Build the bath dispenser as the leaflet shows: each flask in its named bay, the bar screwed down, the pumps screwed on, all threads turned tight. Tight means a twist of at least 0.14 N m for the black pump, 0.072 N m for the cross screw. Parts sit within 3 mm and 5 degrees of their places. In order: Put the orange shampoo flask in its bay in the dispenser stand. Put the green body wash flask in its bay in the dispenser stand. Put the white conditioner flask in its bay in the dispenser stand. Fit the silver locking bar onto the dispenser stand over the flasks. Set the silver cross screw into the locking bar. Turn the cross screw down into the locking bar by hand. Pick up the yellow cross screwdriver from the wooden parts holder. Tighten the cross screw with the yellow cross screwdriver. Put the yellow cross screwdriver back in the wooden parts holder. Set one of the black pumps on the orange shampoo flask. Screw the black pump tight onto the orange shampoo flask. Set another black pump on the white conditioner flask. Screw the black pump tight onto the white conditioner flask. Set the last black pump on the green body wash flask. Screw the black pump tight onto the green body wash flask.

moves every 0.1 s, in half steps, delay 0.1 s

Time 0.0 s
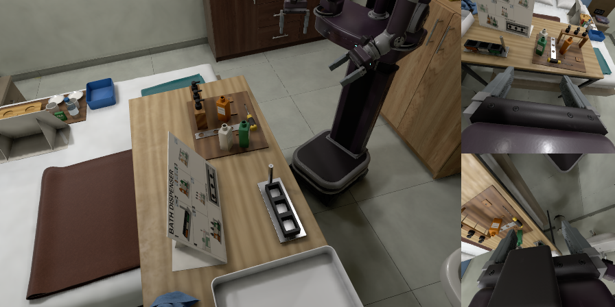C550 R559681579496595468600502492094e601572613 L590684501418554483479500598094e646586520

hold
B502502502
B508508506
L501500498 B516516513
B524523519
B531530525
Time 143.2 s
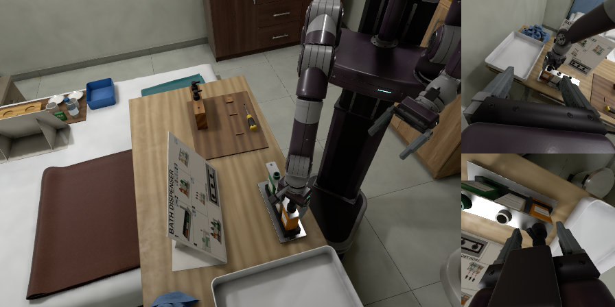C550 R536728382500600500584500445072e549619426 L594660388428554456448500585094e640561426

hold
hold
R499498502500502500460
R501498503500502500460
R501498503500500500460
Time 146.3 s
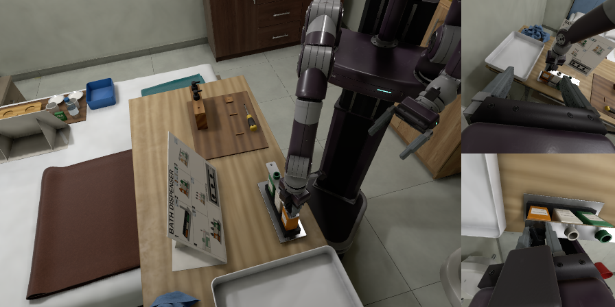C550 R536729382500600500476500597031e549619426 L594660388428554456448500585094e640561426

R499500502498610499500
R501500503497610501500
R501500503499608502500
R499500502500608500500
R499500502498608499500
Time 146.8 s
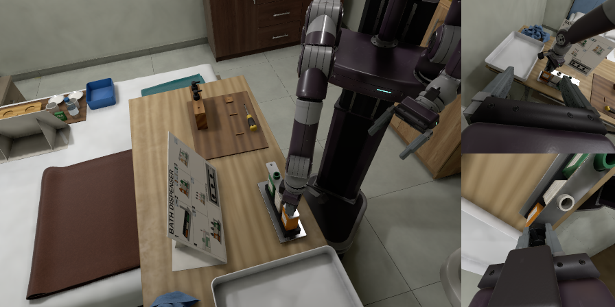C550 R536729382500600500569500572031e549619426 L594660388428554456448500585094e640561426

R499500502497608501500
R499500502499606502500
R499500502499596502500
R499498502499578502500
R499498502499546502500
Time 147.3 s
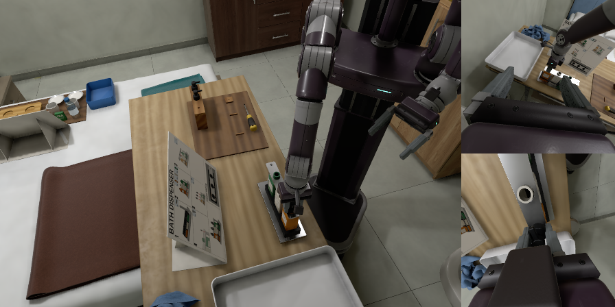C550 R536729382500600500600500497031e549619426 L594660388428554456448500585094e640561426

R499498502499516502500
hold
hold
R499498502500500500540
R499498502500500500540
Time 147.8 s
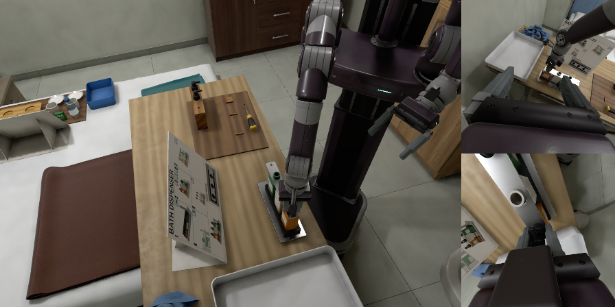C550 R536729382500600500600500493057e549619426 L594660388428554456448500585094e640561426

R499498502499500502530
hold
R501498503500494500500
R501500503500468500500
R501500503500438500500
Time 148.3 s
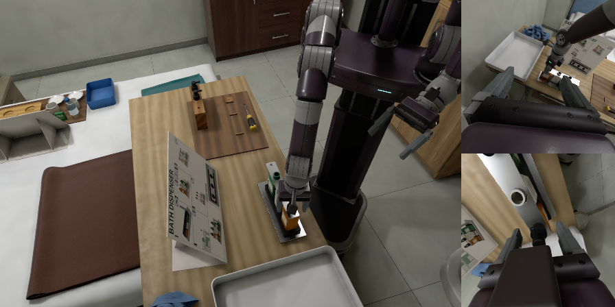C550 R536729382500600500600500503072e549619426 L594660388428554456448500585094e640561426

R501498503500416500500
R501498503500402500500
R499498502500394500500
R499498502500392500500
R501498503500394500500
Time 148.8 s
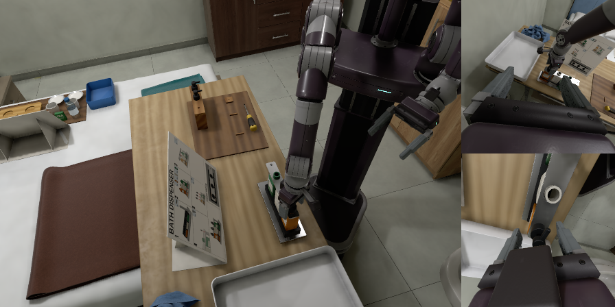C550 R536729382500600500559500580072e549619426 L594660388428554456448500585094e640561426

R501498503500394500500
R501498503500392500500
R501498503500394500500
R501498503500392500500
R499498502500394500500
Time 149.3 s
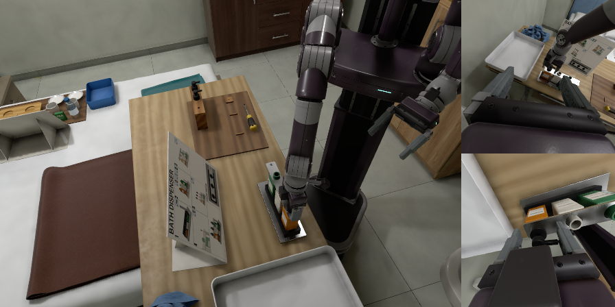C550 R536729382500600499465501594072e549619427 L594660388428554456448500585094e640561426

R499498502500392500500
R501498503500394500500
R501498503500392500500
R501498503502396501500
R499498502501406503500
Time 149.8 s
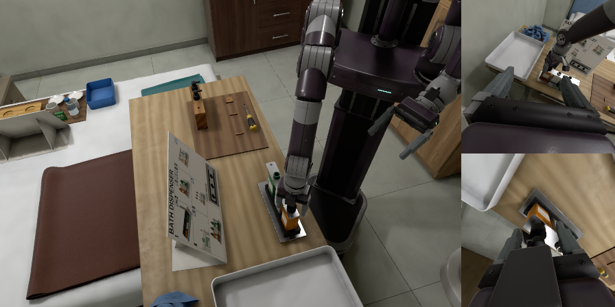C550 R536729382501600500401501514072e549619426 L594660388428554456448500585094e640561426

R499498502499422502500
R501498503500454500500
hold
R501498503500498500500
R499498502498500499460
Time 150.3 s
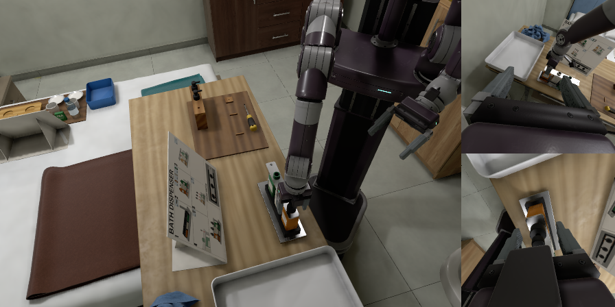C550 R536729382500600500401500485072e549619426 L594660388428554456448500585094e640561426

R499498502500500500460
R501498503500500500460
R501498503500500500467
hold
hold
R501498503500506500500
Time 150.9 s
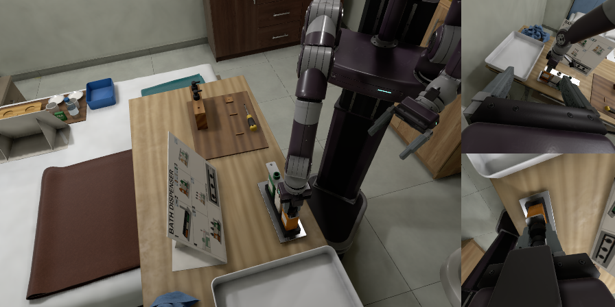C550 R536729382500600500401501485031e549619426 L594660388428554456448500585094e640561426

R501498503500534500500
R501500503500564500500
R499500502498588499500
R499500502498602499500
R500500500498610499500
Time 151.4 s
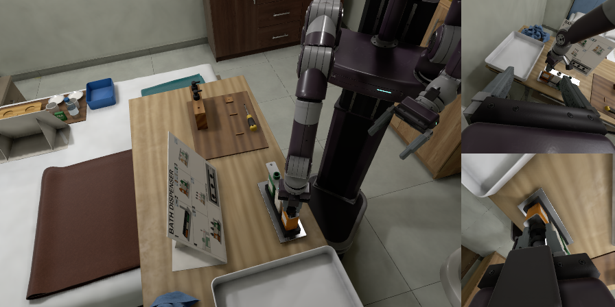C550 R536729382500600500411500545031e549619426 L594660388428554456448500585094e640561426

R502500501500610500500
R501500503498594499500
R499498502498574499500
R499498502498558499500
R499498502498544499500
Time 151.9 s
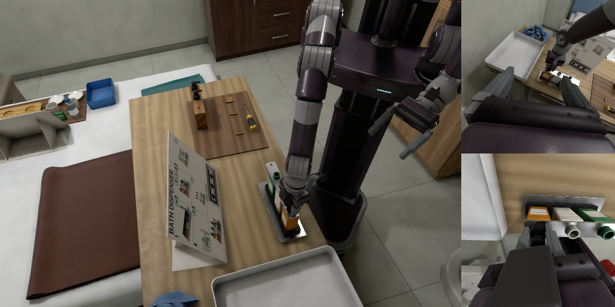C550 R536729382500600500469500595031e549619426 L594660388428554456448500585094e640561426

R499498502500526500500
R501500503500510500500
hold
hold
hold
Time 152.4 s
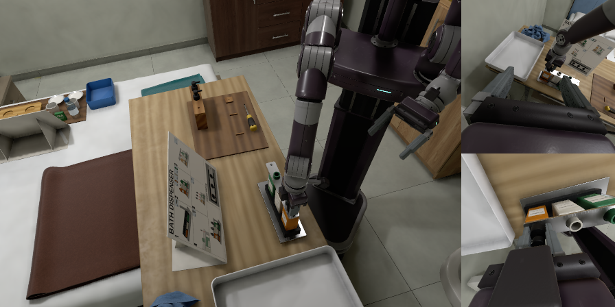C550 R536729382500600500479500598031e549619426 L594660388428554456448500585094e640561426

hold
R499498502500500500527
hold
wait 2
R501494503
R501484503
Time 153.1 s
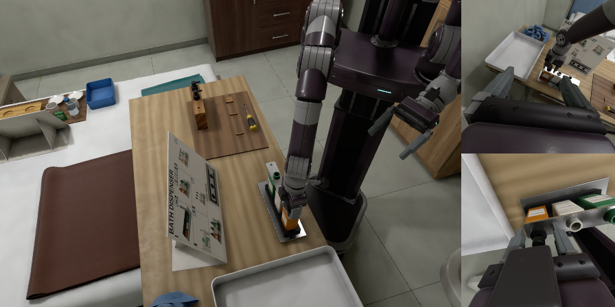C550 R536729382500600500479500598058e549619426 L594660388428554456448500585094e640561426

R501468503
R501452503
R498440508500504500500
R490436518500510500500
R476446539500522500500e483436518 Le502500501
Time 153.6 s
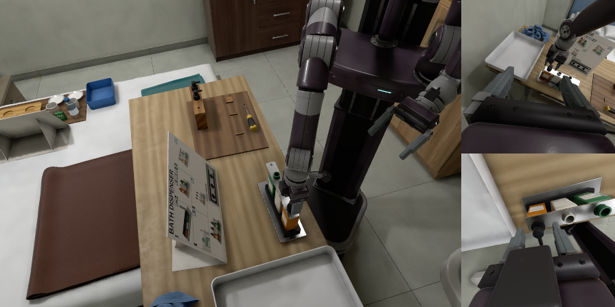C550 R535716383500600499483501598058e549607429 L594660388428554456448500585094e640561426

R459468566500538500500
R448486586500548500500
R444494595501554498500
R442496594501554498500
R442498594502554501500
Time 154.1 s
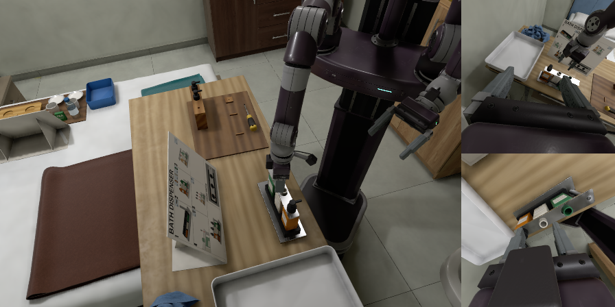C550 R524712402501600499520501598058e538595438 L594660388428554456448500585094e640561427

R443498596502554501497
R444498595502554501500
R444500595502554501497
R444500595502554501500
R444500595502554501500
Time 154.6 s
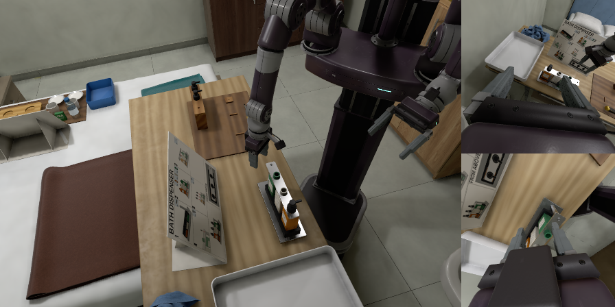C550 R507712429500600499569500573055e526591451 L594660388428554456448500585094e640561427

R441498595502556501500
R441500595502556501500
R444500595502554501500
R444498595502554501500
R442498594502554501500
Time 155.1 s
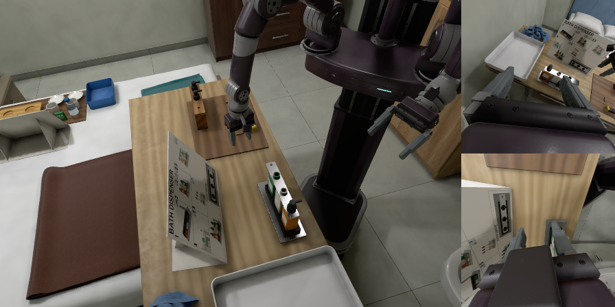C550 R493712452500600499594500535055e514590467 L593660388428554456448500585094e640561427

R441500595502554501500
R441500595502554501500
R442498594502554501500
R442498594502556501500
R444500595502556501500
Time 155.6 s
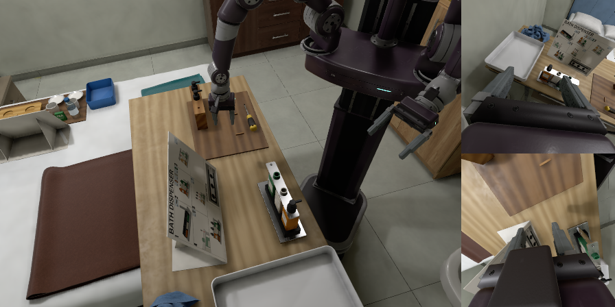C550 R477712477501600499599499485055e505592486 L593660389428554456448500585094e640561427

R444500595502554501500
R443502592502552501500
R444504590502552501500
R444508590502552501500
R447512589502550501500
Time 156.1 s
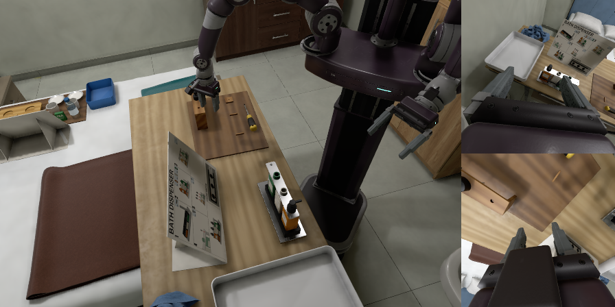C550 R462713501501600499580499439055e499598502 L593659389428554456448500585094e640561427

R451520581502546501500
R456530572504542502500
R468534553504532502500
R483532532502518501500
R493520512
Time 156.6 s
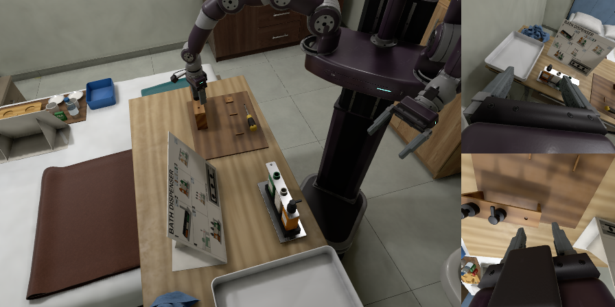C550 R450721519501600500552499415055e495611512 L593659389428554456448500585094e640561426

R498508504501502503500
hold
R503498499
hold
hold
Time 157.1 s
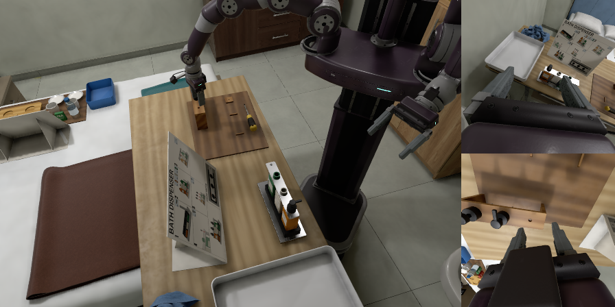C550 R450722520500600500551500414055e495612512 L593659389428554456448500585094e640561427

hold
R504498497
hold
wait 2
B497497500
B489487500
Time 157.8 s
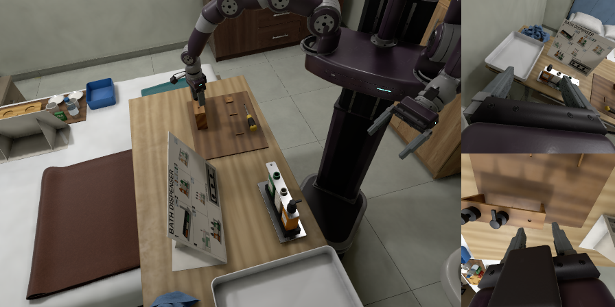C550 R450722519500600500551500414055e495612512 L593660389428554456448500585094e640561427

B479474500
B472466500
B471464500
B474468500
B484480500
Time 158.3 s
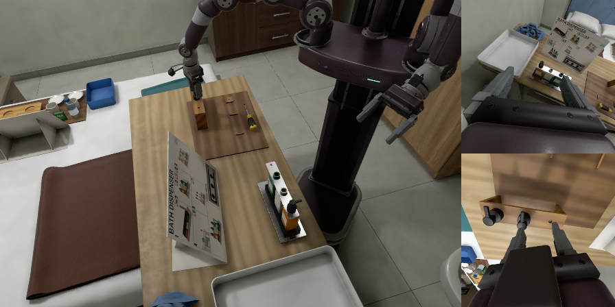C550 R443723541500600499551499414055e488612532 L586659411428554456448501585094e634561447

hold
hold
hold
hold
hold
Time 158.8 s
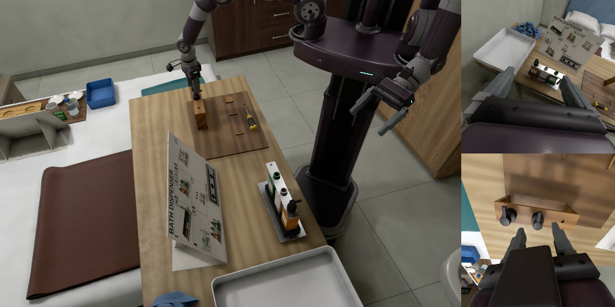C550 R444721540500600501552500414055e488611534 L587660409428554456448500585094e633561448

hold
hold
hold
hold
hold
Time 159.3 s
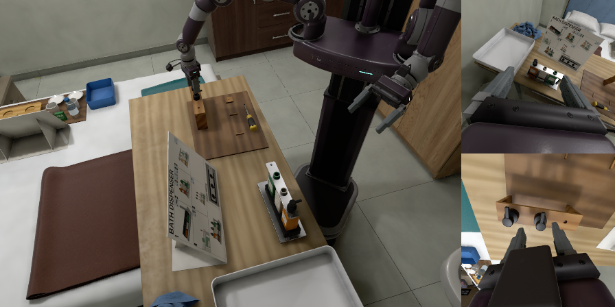C550 R443722542500600500551500414055e488611534 L586659411428554456448500585094e633561449

R504504497
R505512498
R506524497
R506534497
R506542497
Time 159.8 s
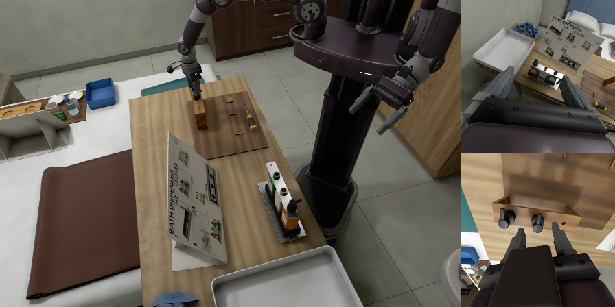C550 R444726541500600500551500414055e487616534 L586659411428554456448500585094e633561449

R505542498
R503532499
R502520501
hold
hold
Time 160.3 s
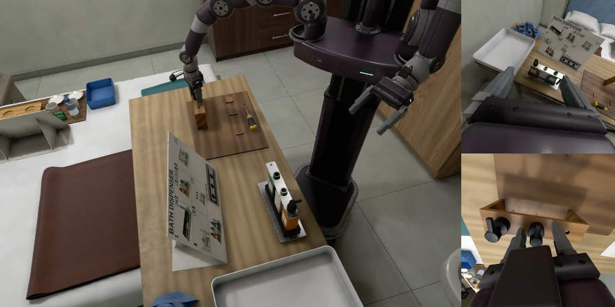C550 R444735541501600500551500414055e486623534 L586659411428554456448500585094e633561449

R503498499
R503498499500500500460
R503498499500500500460
R502498501500500500462
hold
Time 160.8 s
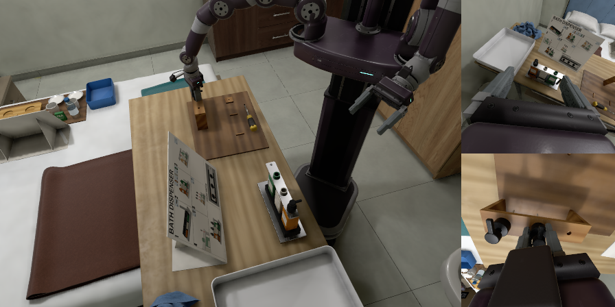C550 R444735541501600500551500414031e486623534 L586659411428554456448500585094e633561449

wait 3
R503482499
R503464499
R502436501
R502412501
R503406499
